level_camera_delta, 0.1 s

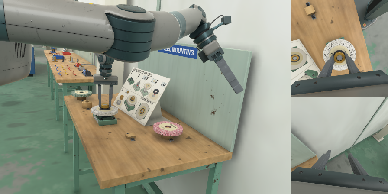R 307 138 719, 63 77 -15, -24 0 -97, 74. L -201 392 1214, 0 100 0, -97 0 -23, 46. Base. Camera 490, 2 26 96, 100 -7 0

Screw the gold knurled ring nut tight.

R500500500 L500500500501572499491 B500500500
